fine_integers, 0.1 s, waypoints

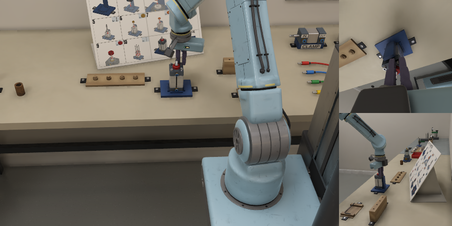R 223 -474 109, 0 0 -100, -97 25 0, 8. Camera 323 706 901, -4 -75 -66, -100 5 1
22331,-47393,10944,19260,-24752,21,784

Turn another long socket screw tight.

21983,-47426,10953,12096,-28942,0,0
